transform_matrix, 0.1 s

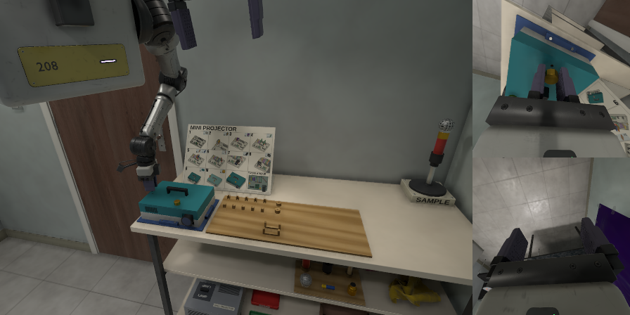R 437 51 651, 5 14 -99, 91 40 11, 94. L -138 237 118, 0 0 -100, -60 80 0, 22. Base. Camera 702 -264 640, -56 72 -41, 80 60 -4
right matrix: -0.407 0.912 0.054 0.437 0.907 0.396 0.139 0.051 0.105 0.106 -0.989 0.651; gripper: 0.094
left matrix: -0.800 -0.600 0.003 -0.138 -0.600 0.800 0.000 0.237 -0.002 -0.002 -1.000 0.118; gripper: 0.022
base: 0.000 0.000 0.000

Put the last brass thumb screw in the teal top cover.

left matrix: -0.800 -0.599 0.003 -0.138 -0.599 0.800 0.000 0.237 -0.002 -0.001 -1.000 0.117; gripper: 0.016
